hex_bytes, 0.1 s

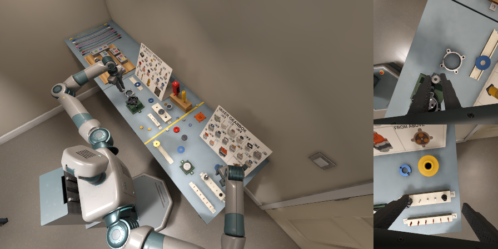R 201 1020 179, 0 100 0, 42 0 -91, 128. L -520 1033 907, 0 100 1, 31 -1 95, 23. Base. Camera 1173, -1 87 49, 100 1 0

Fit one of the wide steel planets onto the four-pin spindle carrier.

8008008008008008000007297AC7D17F47FE80CFFF800800800
